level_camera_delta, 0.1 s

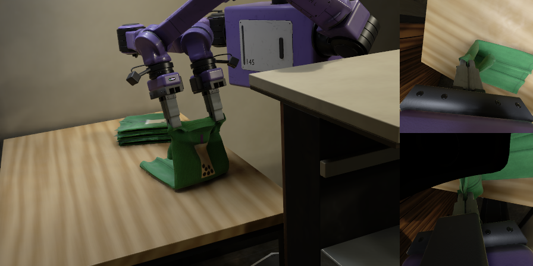R 15 354 1175, 17 95 -25, -53 30 80, 6. L -95 345 1114, 16 95 -25, -53 30 79, 5. Base. Camera 526, -3 32 95, 100 8 0

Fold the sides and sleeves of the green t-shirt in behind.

R513510478503500503501 L509498489504500502498 B500500500
